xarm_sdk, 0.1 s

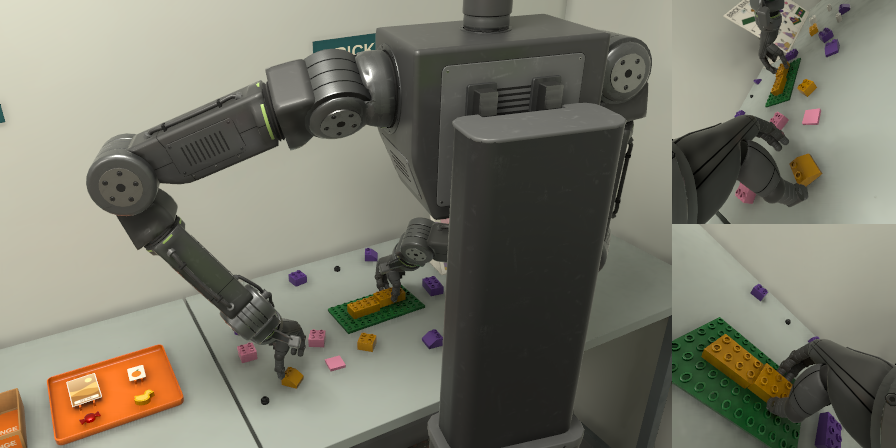R 356 36 34, 1 1 -100, 98 21 1, 26, tips 12 19 104, 19 57 106, 4 57 105, -9 36 47, -19 35 43. L 173 290 46, 1 -1 -100, -81 59 -1, 55, tips 13 -6 104, 20 -73 105, 5 -73 105, -8 -33 55, -18 -33 50. Base. Camera -761 405 817, 86 -20 -46, -24 -97 -3
right.set_servo_cartesian([356.0, 36.5, 33.9, 179.4, -0.3, 101.9])
right.set_gripper_position(270)
right.move_thumb(11.9, 19.0, 104.1)
right.move_index(19.4, 57.0, 105.5)
right.move_middle(4.4, 57.4, 105.0)
right.move_ring(-8.7, 35.8, 47.0)
right.move_little(-18.5, 35.3, 42.7)
left.set_servo_cartesian([173.2, 289.6, 45.8, -179.3, -0.2, -125.9])
left.set_gripper_position(576)
left.move_thumb(13.0, -5.6, 104.4)
left.move_index(20.0, -72.8, 105.3)
left.move_middle(5.3, -72.8, 105.4)
left.move_ring(-8.0, -33.3, 55.0)
left.move_little(-17.9, -32.9, 50.4)
base.move(0.0, 0.0, 0.0)

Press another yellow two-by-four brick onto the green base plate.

right.set_servo_cartesian([356.7, 38.3, 30.4, 179.4, -0.3, 101.9])
right.set_gripper_position(112)
right.move_thumb(15.5, 49.1, 93.1)
right.move_index(17.7, 40.4, 100.2)
right.move_middle(4.1, 43.1, 98.7)
right.move_ring(-8.8, 36.2, 47.0)
right.move_little(-18.3, 35.5, 42.8)
left.set_servo_cartesian([173.2, 289.5, 45.8, -179.3, -0.2, -125.9])
left.set_gripper_position(578)
left.move_thumb(13.1, -5.7, 104.4)
left.move_index(20.0, -72.6, 105.2)
left.move_middle(5.3, -73.0, 105.4)
left.move_ring(-8.0, -33.3, 54.3)
left.move_little(-17.8, -32.9, 50.5)
base.move(0.1, 0.1, 0.0)
